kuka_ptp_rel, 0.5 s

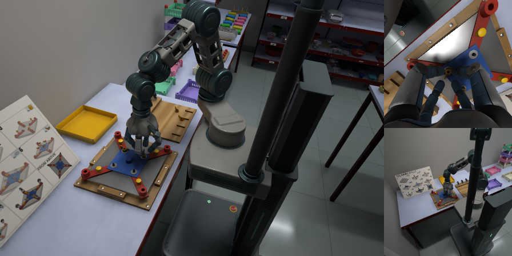R joints 52 -110 16 118 0 46 49, 339 158 80, 0 0 -100, 99 16 0, 30, tips 0 -24 158, 24 0 157, 0 24 157, -24 0 157. Torso joints 592. Base. Camera 24 777 754, 17 -75 -63, -95 -29 9

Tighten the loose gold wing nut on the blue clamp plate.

PTP_REL {A1 -4.39, A2 3.82, A3 -1.88, A4 2.75, A5 -0.09, A6 -0.72, A7 -43.75}
GRIP(29.8)
